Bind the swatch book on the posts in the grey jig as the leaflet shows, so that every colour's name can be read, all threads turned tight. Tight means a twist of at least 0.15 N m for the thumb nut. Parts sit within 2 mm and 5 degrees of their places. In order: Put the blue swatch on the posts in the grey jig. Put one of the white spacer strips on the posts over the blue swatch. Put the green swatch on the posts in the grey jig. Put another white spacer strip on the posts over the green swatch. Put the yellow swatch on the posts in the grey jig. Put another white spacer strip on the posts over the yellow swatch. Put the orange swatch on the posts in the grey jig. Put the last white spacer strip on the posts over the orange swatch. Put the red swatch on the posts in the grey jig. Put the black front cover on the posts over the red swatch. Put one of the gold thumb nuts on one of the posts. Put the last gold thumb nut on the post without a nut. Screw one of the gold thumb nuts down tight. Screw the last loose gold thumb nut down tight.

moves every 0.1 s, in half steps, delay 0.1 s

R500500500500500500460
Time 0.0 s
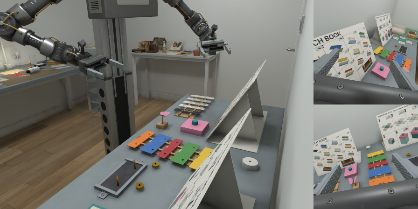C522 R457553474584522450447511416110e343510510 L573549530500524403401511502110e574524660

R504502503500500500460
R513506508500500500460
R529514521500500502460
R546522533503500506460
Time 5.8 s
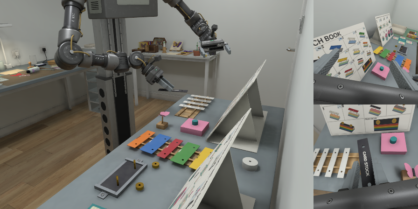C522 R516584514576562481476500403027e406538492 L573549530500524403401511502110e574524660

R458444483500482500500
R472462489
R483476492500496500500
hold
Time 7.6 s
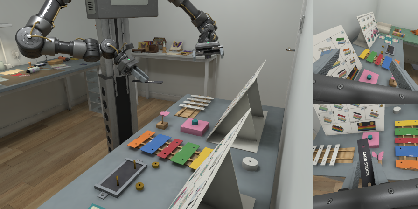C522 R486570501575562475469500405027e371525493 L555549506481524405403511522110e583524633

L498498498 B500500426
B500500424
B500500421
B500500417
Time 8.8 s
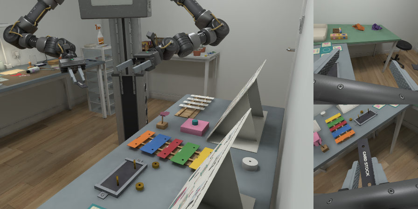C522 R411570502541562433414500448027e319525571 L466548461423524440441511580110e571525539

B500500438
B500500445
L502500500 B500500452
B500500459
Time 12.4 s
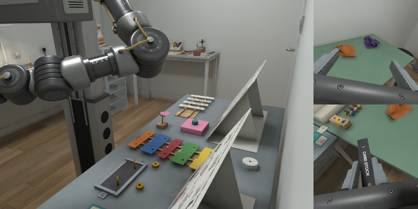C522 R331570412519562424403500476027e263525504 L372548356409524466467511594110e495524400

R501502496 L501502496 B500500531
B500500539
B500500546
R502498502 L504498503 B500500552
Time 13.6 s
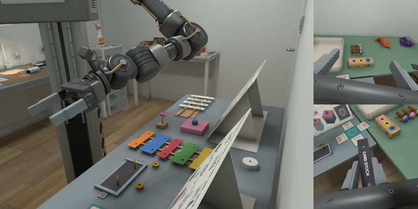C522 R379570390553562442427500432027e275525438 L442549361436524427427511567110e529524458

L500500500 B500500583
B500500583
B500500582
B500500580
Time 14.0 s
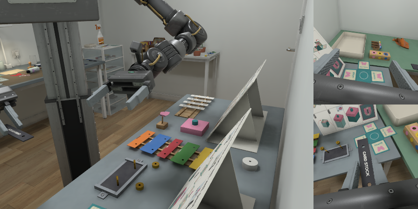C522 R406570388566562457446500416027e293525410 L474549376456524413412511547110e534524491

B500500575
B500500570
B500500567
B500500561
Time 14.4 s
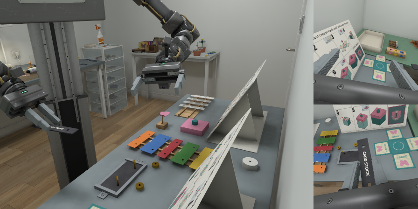C522 R433570394575562475469500405027e321525385 L502549399480524405403511523110e530524529

B500500555
B500500549
B500500541
L498500498 B500500534
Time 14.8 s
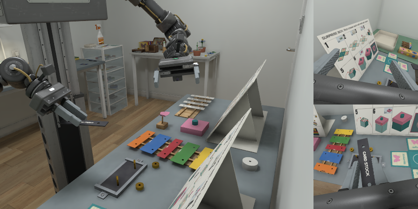C522 R449570401578562487484500401027e338525374 L516549417495524403401511508110e524524549

B500500524
R498500498 B500500516
L498498496 B500500508
hold
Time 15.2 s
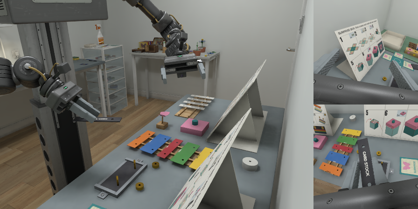C522 R455570405578562492490500400027e344525372 L521549425501524403401511501110e521524555

R498500500
L500500500
hold
R500500500500502500500
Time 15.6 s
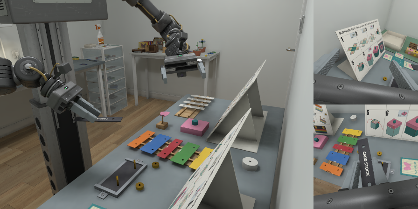C522 R455570405578562493491500400027e345525371 L521548425502524403401511501110e521524555

hold
hold
hold
R500506500 L500506500
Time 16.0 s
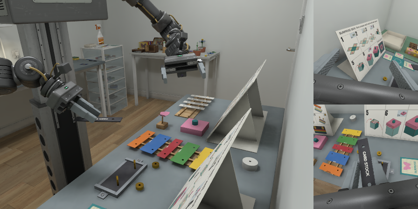C522 R455570405578562492490500400027e345525372 L521548425502524403401511501110e521524555

R500520500e500518500 L500520500e500518500
R500536500e500536500 L500536500e500536500
R500546500e500546502 L500546500e498546500
R500550500e499546504 L500550500e496546500
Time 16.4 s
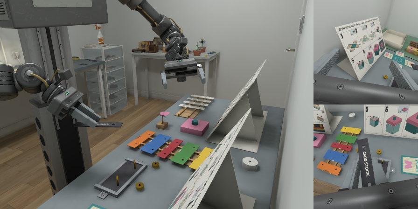C522 R455576405578562492490500400027e345529372 L521554425502524403401511501110e521528555

R500544500e500542502 L500544500e498542500
R500536500e500538498 L500536500e502538500
R500522500e501532494 L500522500e506532501
R500508500
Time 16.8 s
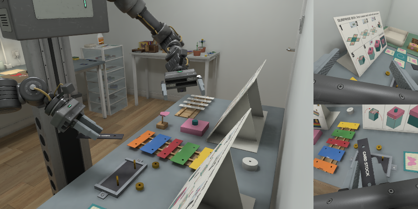C522 R455585405578562492490500400027e345538372 L521563425502524403401511501110e520537555

hold
hold
hold
hold
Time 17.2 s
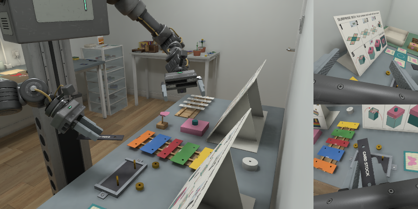C522 R455585405578562492490500400027e345540372 L521563425502524403401511501110e521539555

R495500491 L495510505502502500460
R489502477500496500500 L489522509506504499460
R479502458500486500500 L480538517514510498460
R469504441500476500500 L472550522524516497470
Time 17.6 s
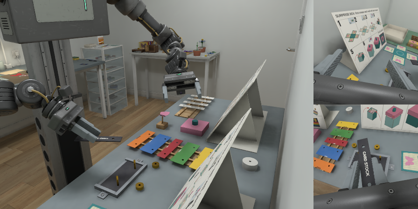C522 R453586402579562494492500400027e343538370 L520567426500527404401511503090e521539556

R461506426500468500500 L471556524528520497500
R456506421502464500500 L471556526530520494500
R454504419502462502500 L471558528530522494500
R453504417500462502500 L471556528530522496500
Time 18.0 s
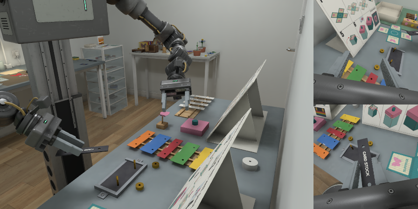C522 R443587384577562515519500402027e333518359 L513580432486548413403512522068e526535555

R456504419500462500500 L471556530532520496500
R458504425502464500500 L471556530532520496500
R464502434502472500500 L471556530532522496500
R469502445500478500500 L471556528530522496500
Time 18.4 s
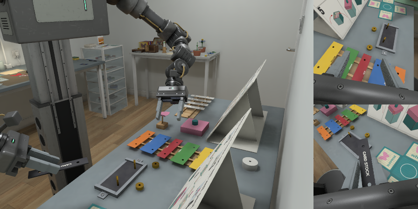C522 R435588369572561533541500409027e332511356 L507591438477565427408509537068e528533551

R479502464 L471554530530522496500
R489500479500496500500 L472554532530522496500
R495500491500498500500 L473550529526518495500
L475546527520512496500
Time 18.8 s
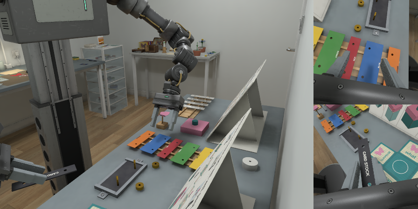C522 R431588362569561538548500412027e333508355 L501604445469580449416502554068e531533540

L482534520512508499500
L489520511
L495510505
hold
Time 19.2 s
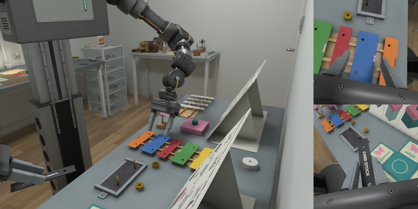C522 R431588362569561538549500413027e333508354 L498609448468583454418500557068e530534539

hold
L497510494
L493522489
L493532491
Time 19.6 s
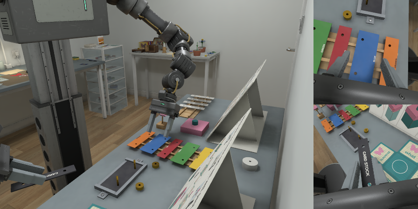C522 R431588362569561538549500413027e333508354 L498611447468583454417500557068e529535539

L495534495
L498528498500498500500
L500518500
L500510500
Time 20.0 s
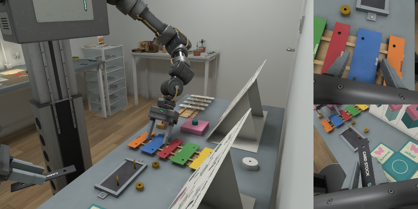C522 R431588362569561538549500413027e333508354 L497617446469583454417500556068e526538536

hold
hold
L500498500500500500484
hold
hold
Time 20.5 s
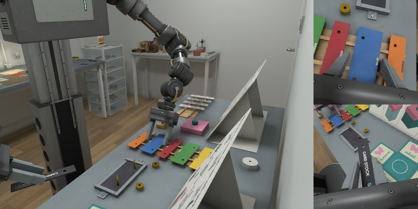C522 R431588362569561538549500413027e333508354 L497618446468583454417500556068e526539536

L500500500
hold
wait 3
L500490500
L498476498
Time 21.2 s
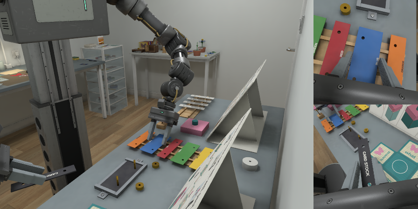C522 R431588362569561538549500413027e333508355 L497618446469583454417500556057e526538536

L497454494
L495440489
L484444472
L472456455500498500500
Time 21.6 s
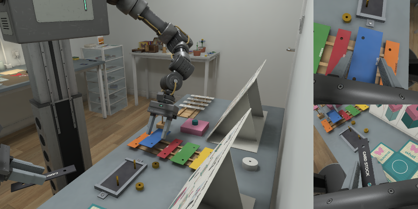C522 R431588362569561538549500413027e333508355 L496609445469583454417500556057e529535536

L461470430500496500500
L453484415500496500500
L448494408500496500500
R500500500 L446498406500496498500
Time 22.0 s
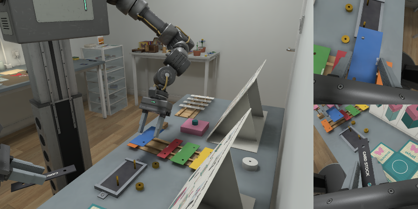C522 R431588362569561538549500413027e333508354 L488602432469583453416500554057e528537523

L446502408500494498500
L449502412
L456506421500496500500
L464514434500496500500
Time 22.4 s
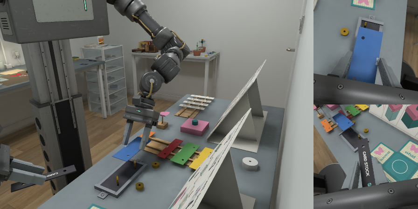C522 R431588362569561538549500413027e333508355 L476602412472583452414500551057e520540503

L474524455
L485528476
L493524491
L500518496
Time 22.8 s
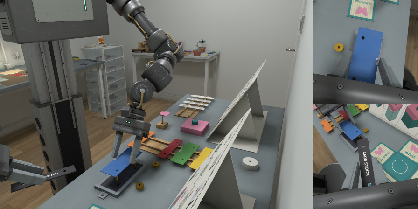C522 R431588362569561538549500413027e333508355 L470607401472583452413500550057e513542493

hold
L500502500
hold
hold
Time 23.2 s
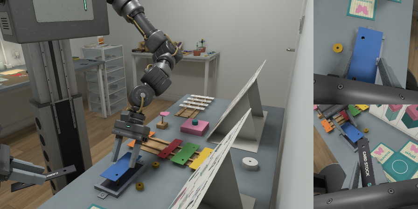C522 R431588362569561538549500413027e333508355 L470609401472583452413500550057e511543493

hold
L500502502
L498504502
L498504502
hold
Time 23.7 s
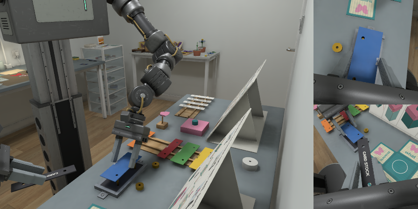C522 R431588362569561538549500413027e333508355 L470610401472583452413500550057e511543493

L500504500
L500506500
L500504500
L500504500
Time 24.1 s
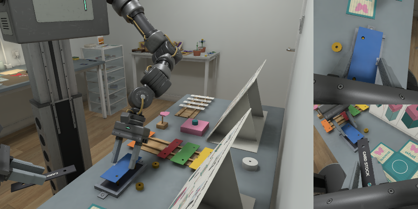C522 R431588362569561538549500413027e333508355 L470611401472583452413500550057e511543493

hold
hold
hold
L500508502
L500518502
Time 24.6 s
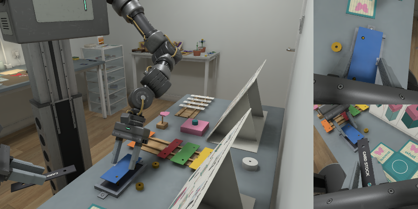C522 R431588362569561538549500413027e333508355 L470611401472583452413500550057e511543493

L500524502
L500524500
L500520500
L500514500500500500510
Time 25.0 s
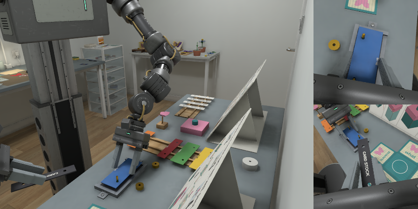C522 R431588362569561538549500413027e333508355 L470616401472583452413500550057e509545493

hold
hold
hold
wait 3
L500488502
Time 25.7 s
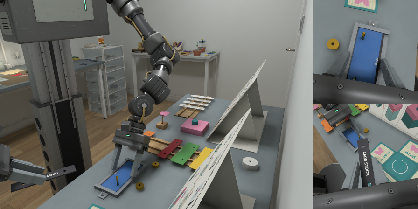C522 R431588362569561538549500413027e333508355 L470618401472583452413500550067e509545493

L502474502
L502450504e515492508
L503430510500498500471
L509426521498494500500
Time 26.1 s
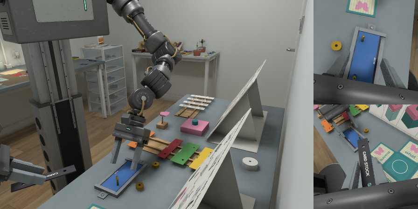C522 R431588362569561538549500413027e333508355 L470610402472583452413500549067e511544494

L518434534498488500500
L530452561496480499500
L541470584494472499500
L548488597494468499500
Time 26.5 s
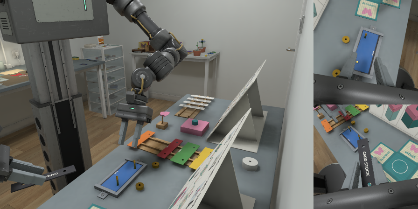C522 R431588362569561539549500413027e333508355 L477597414481582446407502536038e519543508

L551496601494466499500
L548500599492464499500
L548502599492464497500
L549504601494466497500
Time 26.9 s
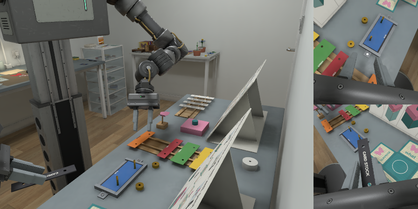C522 R431588362569561538549500413027e333508355 L486596432495579439401504514038e522543529

L551502603494466499500
L551502601492464499500
L551502603492464497500
L551502603491464495500
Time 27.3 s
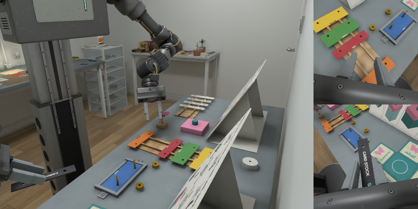C522 R431588362569561538549500413027e333508355 L497596454511576436401505488038e519541557

L551502601492464497500
L553504602494464497500
L553502604494464497500
L551502605492464497500
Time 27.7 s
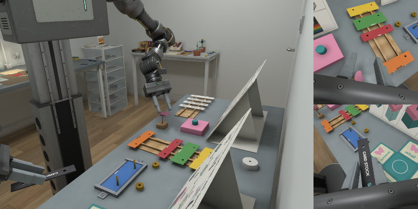C522 R431588362569561538549500413027e333508355 L508596475529572437407505463038e511534579

L551502605491464495500
L551504605493464495500
L551504605494464497500
L551504606494464497500
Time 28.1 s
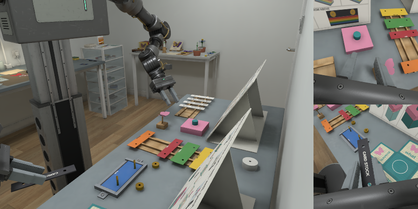C522 R431588362569561538549500413027e333508355 L521596500548568444422504438038e506523594

L551502606494464497500
L552504608494462497500
L549504605494464497500
L545506601494470497500
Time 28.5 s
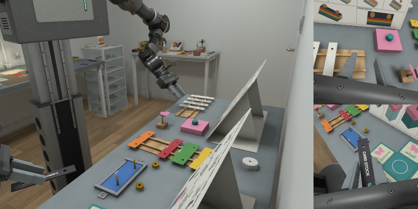C522 R431588362569561538549500413027e333508355 L532597522562564455441501419038e505514600

L539510590496476497500
L531520569498484498500
L522526548500492500500
L511526527
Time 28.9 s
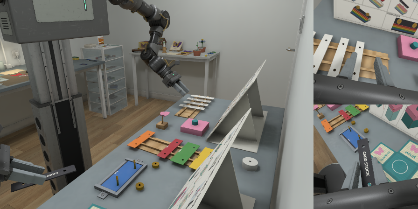C522 R431588362569561538549500413027e333508355 L538600536568563461450499413038e506510602

L503522512
hold
L500504500
hold
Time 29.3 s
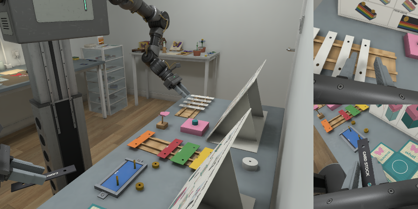C522 R431588362569561538549500413027e333508355 L539603539568563462451500413038e505511602

hold
L506508497
L511520495
L521536489
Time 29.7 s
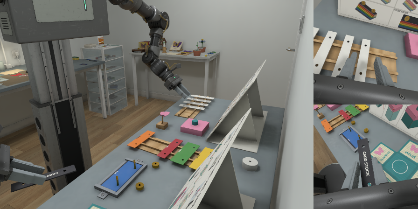C522 R431588362569561538549500413027e333508355 L541605538568563462451500413038e505513601

L525548487
L519546490
L507538495500500500500
L502526500
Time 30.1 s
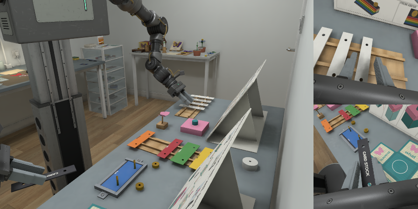C522 R431588362569561538549500413027e333508355 L545615536568563462451500413038e502520599

L498518500
L500508500
hold
hold
